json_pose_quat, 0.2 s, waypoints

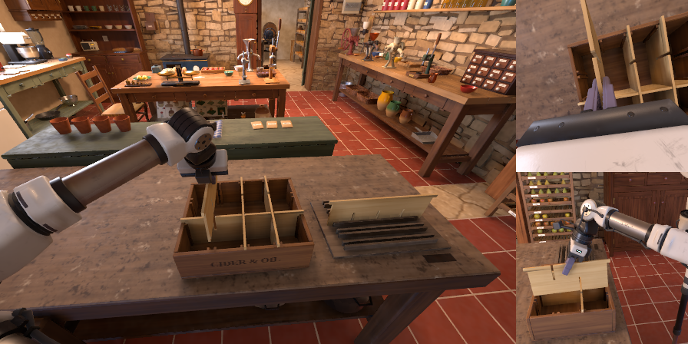R 741 58 1043, 47 -2 -88, -4 -100 0, 5. Base. Camera 257 -12 1412, 80 -11 -59, -13 -99 0
{"arm": {"position": [0.741, 0.058, 1.043], "rotation": [0.004, 0.970, -0.019, 0.242], "gripper": 0.005}, "base": [0.000, 0.000, 0.000]}

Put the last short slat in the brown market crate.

{"arm": {"position": [0.741, 0.058, 1.038], "rotation": [0.004, 0.971, -0.019, 0.237], "gripper": 0.000}}
